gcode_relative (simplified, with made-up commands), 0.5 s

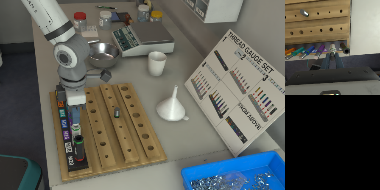R 523 -132 162, 0 0 -100, 37 -93 0, 17. Base. Camera 694 -756 782, 2 77 -63, 99 6 10

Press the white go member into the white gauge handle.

G91 G1 X-0.8 Y0.1 Z-13.4 A0.0 B0.0 C0.0 S0.0
